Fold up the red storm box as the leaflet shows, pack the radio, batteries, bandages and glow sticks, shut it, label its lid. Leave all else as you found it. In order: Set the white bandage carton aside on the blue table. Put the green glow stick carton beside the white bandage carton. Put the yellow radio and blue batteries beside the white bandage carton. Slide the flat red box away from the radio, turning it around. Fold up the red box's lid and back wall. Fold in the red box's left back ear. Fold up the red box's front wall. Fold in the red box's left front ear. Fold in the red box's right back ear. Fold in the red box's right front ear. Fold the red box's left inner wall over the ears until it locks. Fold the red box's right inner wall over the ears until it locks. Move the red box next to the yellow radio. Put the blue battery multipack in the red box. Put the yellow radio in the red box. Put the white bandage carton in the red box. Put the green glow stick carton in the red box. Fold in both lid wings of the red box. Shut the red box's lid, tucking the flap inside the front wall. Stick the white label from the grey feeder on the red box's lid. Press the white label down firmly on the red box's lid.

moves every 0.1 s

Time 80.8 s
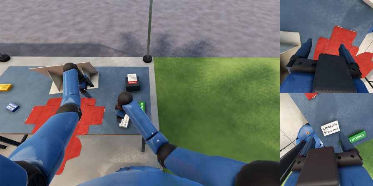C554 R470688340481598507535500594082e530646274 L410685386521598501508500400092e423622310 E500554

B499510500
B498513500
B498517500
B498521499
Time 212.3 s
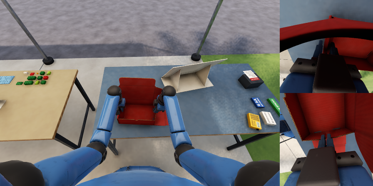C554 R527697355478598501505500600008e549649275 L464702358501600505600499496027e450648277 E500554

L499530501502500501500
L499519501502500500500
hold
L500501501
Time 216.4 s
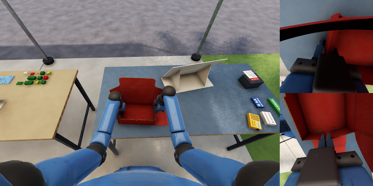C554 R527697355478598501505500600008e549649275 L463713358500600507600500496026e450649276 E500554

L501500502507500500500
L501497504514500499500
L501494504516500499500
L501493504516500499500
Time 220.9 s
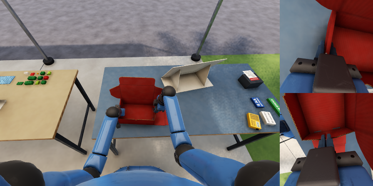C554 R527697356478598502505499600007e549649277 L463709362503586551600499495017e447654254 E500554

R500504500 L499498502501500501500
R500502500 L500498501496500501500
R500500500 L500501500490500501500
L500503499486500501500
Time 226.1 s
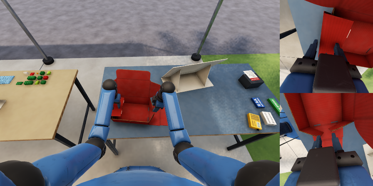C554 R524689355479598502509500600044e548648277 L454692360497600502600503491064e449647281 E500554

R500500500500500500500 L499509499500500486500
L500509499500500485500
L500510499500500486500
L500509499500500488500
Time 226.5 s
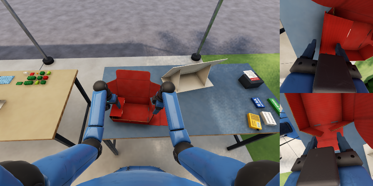C554 R524689355479598502509500600068e548649277 L454694360520598502598480491067e444647280 E500554

L500507499500500493500
hold
hold
R495506501 L499504500499500497475
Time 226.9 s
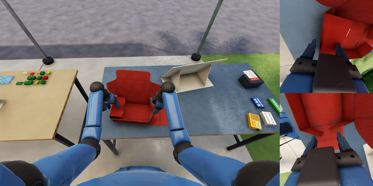C554 R524689355479598502509500600068e548649277 L455695360527596502596473491067e443647280 E500554

R490511502500501500500 L499503501499501494500
R491512501 L499501502500501493500
R496510500 L500499502500500494500
R499507500 L500499501
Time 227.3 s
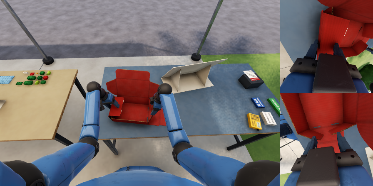C554 R521694355479598502510500600068e548649276 L455695361537593500593463491048e442646281 E500554

R499504500 L501500500500500499500
R499504500 L501500500
hold
hold
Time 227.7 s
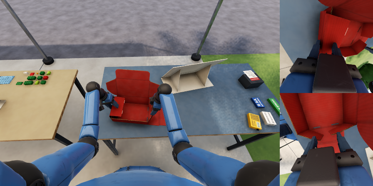C554 R521694356479598502510500600068e547648277 L454694361538593500592463491042e441646282 E500554

hold
hold
L500499500
hold
L500500500
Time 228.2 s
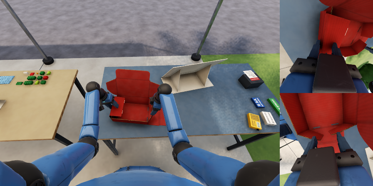C554 R521694356479598502510500600068e547648277 L454694361537593500592463491042e441646281 E500554

hold
hold
R498500499
R496497499
R494498500
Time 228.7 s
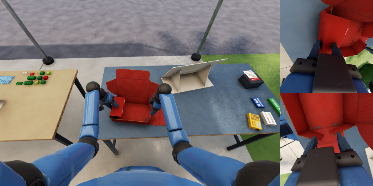C554 R520693355479598502510500600068e547648277 L454694360537593500592463491042e441646281 E500554

R494500501
R497503500
R499507499
R500507499
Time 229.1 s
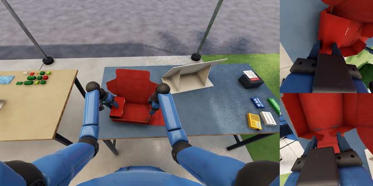C554 R519693356479598502509500600067e546648277 L455694361538593500592463491042e441646281 E500554

hold
hold
R499507500500501500461
R497508500 L500500501500501500500
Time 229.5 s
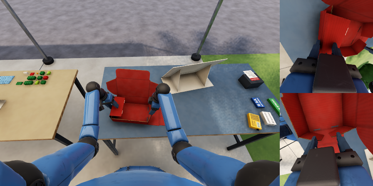C554 R518693357479598503510500599066e546648278 L454694361537593500592463491042e441646282 E500554

R495510500 L501500502
R493512501 L502500503
R492512501 L503501504
R493509501 L504501503
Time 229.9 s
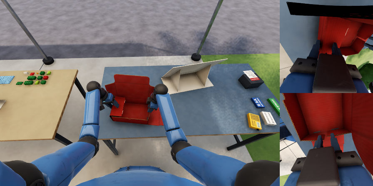C554 R516695357479598503510499599028e546648278 L455694361537593500592463490043e442646282 E500554

R496507500 L505501502
R498506499 L505501502
hold
hold
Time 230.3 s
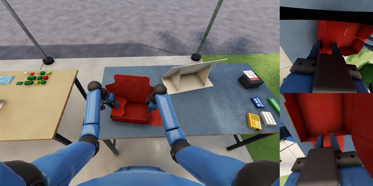C554 R515696357479598503510499599028e545648278 L456694362537593500592463490043e442646283 E500554

hold
L501506502502500506500
L501511503503500514500
L501514502503499517500
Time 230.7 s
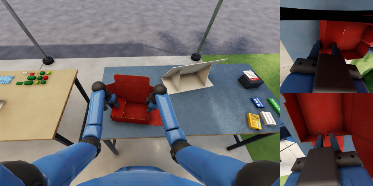C554 R515696357479598503510499599028e545648278 L457697362524597502597476489042e444646282 E500554

L500515502504499516500
L496519502504500515500
L493522502502500513500
L492524501501500509500
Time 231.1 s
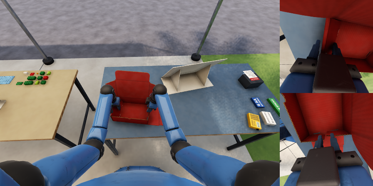C554 R514696358479598504510498599028e545648279 L455704363504600507599497489043e447647280 E500554

L491527501500500505500
L493519501
L497506501501500501500
L500501500501500501500
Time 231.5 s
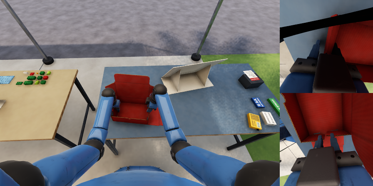C554 R515696357479598504510499599028e545648278 L453711363501600507599500489042e448648279 E500554

L500500500
hold
L500500501500500500460
L500499500500500500460
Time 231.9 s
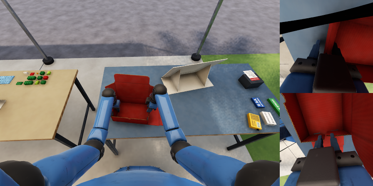C554 R514696357479598503510499599028e545648278 L453711363501600507599500489042e448648279 E500554

L501498500500500500460
L501498500500500500461
L500498501
hold
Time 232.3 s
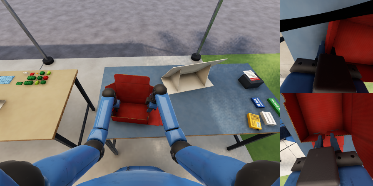C554 R514696357479598503510499599027e545648278 L453710363500600507599500489013e448648279 E500554

L500498501
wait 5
L499499501
hold
hold
hold
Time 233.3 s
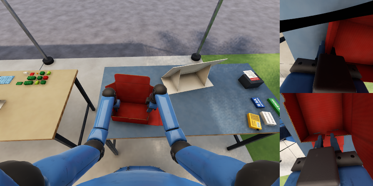C554 R514696357479598503510499599027e545648278 L453709363500600508599501489013e448648279 E500554

L499503500
L499506500
L499509500
L499510500
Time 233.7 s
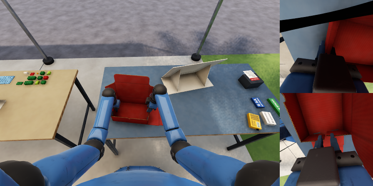C554 R514696358479598504510498599028e545648279 L453711364501600507599500489013e447648280 E500554

L499513500
L498516500
L498518500
hold
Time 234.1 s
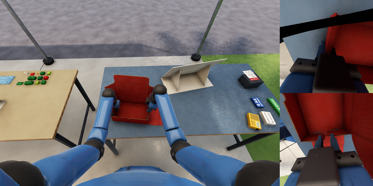C554 R514696358479598504510499599027e545648279 L453712364501600509599500489014e447648280 E500554

L499511499498500500500
L499506499
L499505499
hold
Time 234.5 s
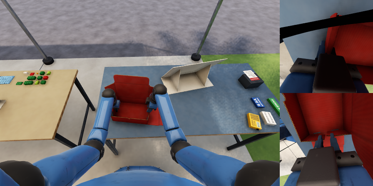C554 R514696357479598503510499599027e545648279 L453711364501600509599500489013e447648279 E500554

L499504499
hold
L499504499498500500513
hold
L499502500
L499501500
L499500500
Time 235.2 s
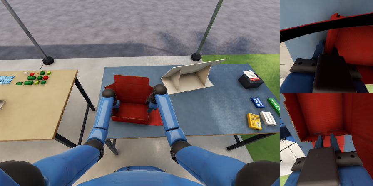C554 R515696357479598503510499599027e545648278 L453711363501600508599500489026e447648279 E500554

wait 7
L500501500
hold
hold
L500501501
L500501501500500500540
L499498501500500500540
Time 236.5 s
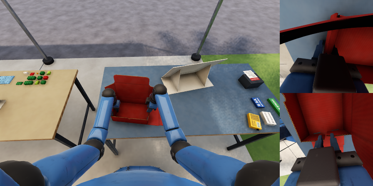C554 R515696357479598503510499599027e545648278 L453712363501600507599500489026e448647280 E500554

L499496501500500500540
L499495501500500500540
L500495500500500500540
L500494500500500500540
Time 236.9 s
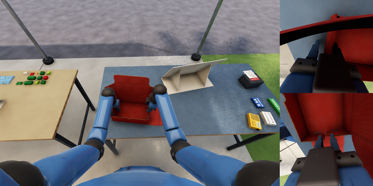C554 R515696357479598503510499599027e545648278 L453709363501600507599500489053e447648279 E500554

L500494500500500500540
L500495501500500500528
L500496501499500501500
L503492500499500506500
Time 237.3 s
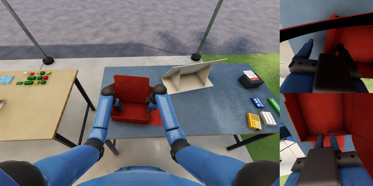C554 R515696357479598503510499599027e545648278 L453707363501600507599500489093e448648279 E500554

L507487500499500512500
L507485501500501516500
L505485502500503518500
L501485503500506517500
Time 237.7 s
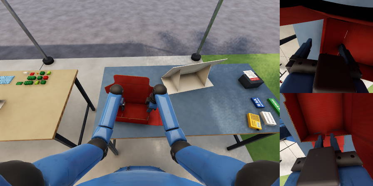C554 R514696357479598503510499599027e545648278 L455701363479597507597522487094e452647281 E500554

L497486504500508516500
L495487504501510515500
L497489504502511514500
L500493504502512513500
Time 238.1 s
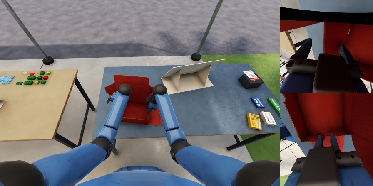C554 R515696357479598503510499599027e545648278 L454695365458590513586544475094e456646280 E500554

L502496504503513511500
L504499504503515507500
L504500504502517503500
L504501504501518501500
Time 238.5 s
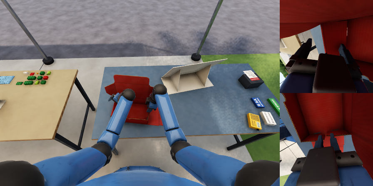C554 R514696357479598503510499599027e545648278 L455693366453584527573554458094e456648275 E500554

L505501504500519500500
L505501504500518500500
L505501504500518500500
L505501503500518500500
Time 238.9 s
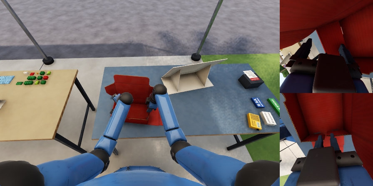C554 R515696357479598503510499599027e545648278 L458694368462584539558555440094e454651269 E500554

L505502502500518500500
L505502502500518501500
L505503502500518502500
L505503502500518502500
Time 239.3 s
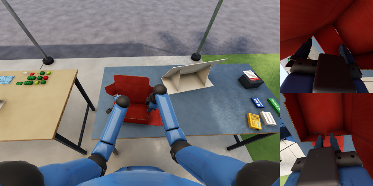C554 R515696357479598503510499599027e545648278 L460694368473583548538555426094e452652264 E500554

L504503501500518502500
L504503501499518502500
L503504500499518503500
L502504501500517503500
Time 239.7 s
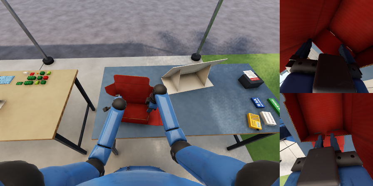C554 R514696357479598503510499599027e545648278 L462696368484583554514556418094e450653260 E500554

L500505501500515503500
L495506501499510503500
L493505501499505502500
L495503501
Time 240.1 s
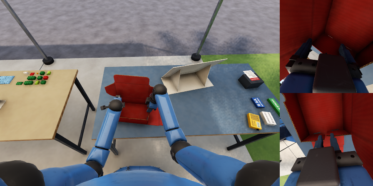C554 R514696357479598503510499599027e545648278 L460697369490583555499555417094e448653258 E500554

L497502501500501500500
L499501501
hold
hold
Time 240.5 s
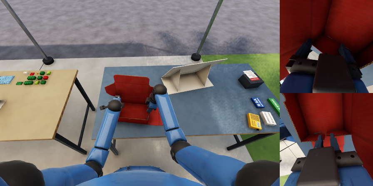C554 R514696357479598503510499599027e545648278 L460698369491583555498555417094e448653258 E500554

L496501501
L492502501500500501500
L492503501
L494503501500501501500
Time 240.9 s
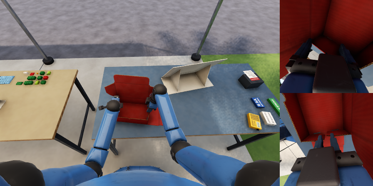C554 R514696357479598503510499599027e545648278 L457699369491583555498555417094e448653258 E500554

L496503501
L497504501500500501500
L498504501499500501500
L499504501498500501500
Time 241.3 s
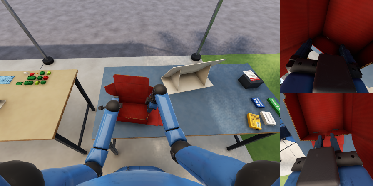C554 R514696357479598503510499599028e545648278 L456699369490583555497555417094e448653258 E500554

hold
L499504501
hold
hold
hold
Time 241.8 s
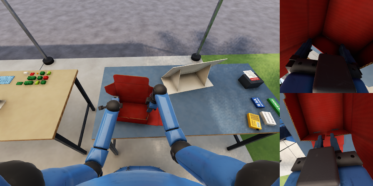C554 R514696357479598503510499599027e545648279 L457699369490583555497555417094e448653258 E500554

L498507501497501500500
L497509502495501501500
L497512502493501501500
L497515501492500500500
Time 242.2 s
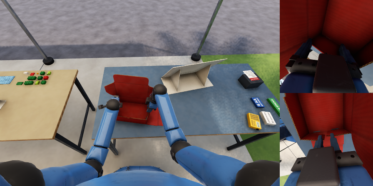C554 R514696358479598503510499599027e545648279 L456700370490584553496553415094e448653261 E500554

L497518501492500500500
L497520501491500499500
L497521501
hold
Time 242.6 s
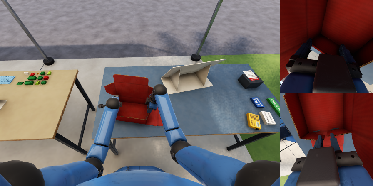C554 R514696358479598504510499599028e545648280 L456700371490585551495551414094e448653263 E500554

hold
L498516501492500500500
L499511501493500500500
L500507501495497499500
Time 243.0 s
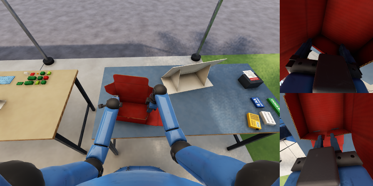C554 R514696358479598503510499599028e545648279 L456700370490585551495551414094e448653262 E500554

R500505502 L501504501498494499500
L501504501498495499500
hold
hold
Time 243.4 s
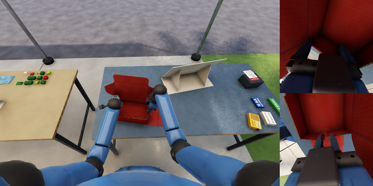C554 R514696357479598503510499599027e545648278 L457700370487585551500552414094e448653262 E500554

R501492499499503500473 L500502500493500498500
R502481497499507500500 L500500499488501497500
R509484498498512499500 L500499498485500497500
R517495497498516498500 L500498497483499498500
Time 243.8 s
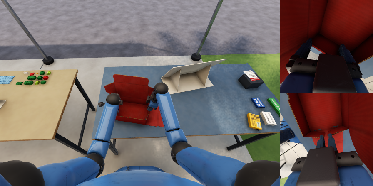C554 R516690356480598504521501598009e546648277 L457698369490591540501540408094e449652267 E500554

R521501497498518498500 L500492497483498499500
R521503498498518498500 L500487496484499500500
R521503498498518498500 L498484494484501499500
R521502496498518499500 L495486492484503498500
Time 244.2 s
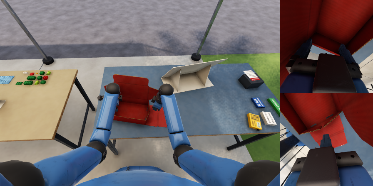C554 R526691354484599506546503589000e548650273 L456693366491598516502517401094e450648278 E500554

R522503496498518499500 L493492493486508498500
R521504496498517498500 L492498495489512498500
R521506497497517498500 L493504498494510499500
R520507497497518498500 L496509500498506500500
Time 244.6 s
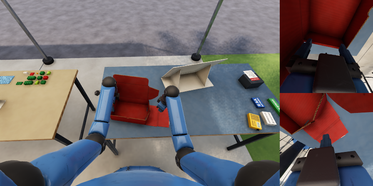C554 R535693353488599506569504573000e550650271 L453692364495600501488501401094e449645285 E500554

R520509497498518498500 L499509500499503500500
R519510497498518498500 L500507500
R519510497498518498500 L500510499
R519511499498517498500 L500511499
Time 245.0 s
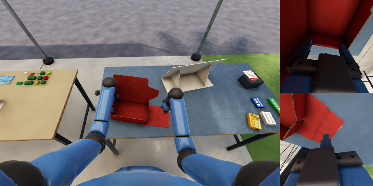C554 R544697352492600505586504551000e552651270 L453694366495600501486500401094e449644286 E500554

R519512499498517498500 L500512499
R519512499498518498500
R519511499498518498500
R518511499498517498500
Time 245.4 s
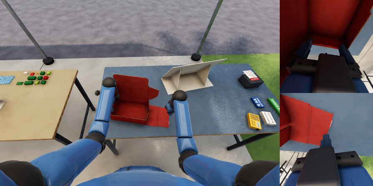C554 R552702351496600504597503525000e553651269 L453693366494600501486500401094e449644287 E500554

R514513499498517498500
R510515500498518498500
R504516501497517498500
R500515502498515499500
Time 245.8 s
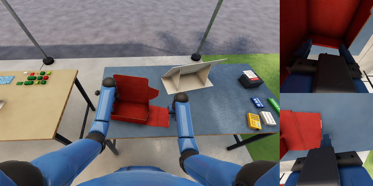C554 R557708350499600501600501499000e554651270 L453693366494600501486500401094e449644287 E500554

R498509503499509499500
R499503502
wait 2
R499501502
hold
